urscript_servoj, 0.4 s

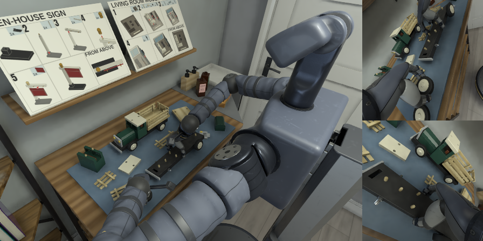R joints 71 16 -101 107 43 -86 95, 430 6 56, -21 -8 -97, 98 1 -21, 65, tips 15 7 124, 23 87 125, 6 87 125, -10 42 56, -22 42 51. L joints 51 83 -89 130 43 -30 26, 367 262 65, 1 1 -100, -76 65 0, 47, tips 15 -15 124, 23 -78 125, 6 -77 125, -10 -42 57, -22 -41 52. Torso joints 797. Base. Camera -21 541 820, 49 -60 -63, -75 -66 5
servoj([1.2406, 0.2841, -1.7633, 1.8651, 0.7531, -1.5071, 1.6501]) # right
rq_move(82) # right
set_thumb([0.015, 0.007, 0.124]) # right
set_index([0.023, 0.087, 0.125]) # right
set_middle([0.006, 0.087, 0.125]) # right
set_ring([-0.010, 0.042, 0.056]) # right
set_little([-0.022, 0.042, 0.051]) # right
servoj([0.8918, 1.4498, -1.5573, 2.2677, 0.7429, -0.5290, 0.4454]) # left
rq_move(129) # left
set_thumb([0.015, -0.015, 0.124]) # left
set_index([0.023, -0.078, 0.125]) # left
set_middle([0.006, -0.077, 0.125]) # left
set_ring([-0.010, -0.042, 0.057]) # left
set_little([-0.022, -0.041, 0.052]) # left
set_torso([0.797])
set_base([0.000, 0.000, 0.0000])

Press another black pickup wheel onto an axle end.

servoj([1.2643, 0.2646, -1.6550, 1.6737, 1.1226, -1.5019, 1.4216]) # right
rq_move(121) # right
set_thumb([0.019, 0.056, 0.110]) # right
set_index([0.021, 0.059, 0.121]) # right
set_middle([0.006, 0.062, 0.119]) # right
set_little([-0.021, 0.041, 0.051]) # right
servoj([1.0234, 1.4787, -1.5140, 2.3471, 1.0576, -0.6373, 0.0294]) # left
rq_move(168) # left
set_thumb([0.019, -0.062, 0.106]) # left
set_index([0.021, -0.051, 0.118]) # left
set_middle([0.006, -0.053, 0.117]) # left
set_ring([-0.010, -0.042, 0.056]) # left
set_little([-0.022, -0.042, 0.051]) # left
set_base([0.000, 0.000, 0.0005])
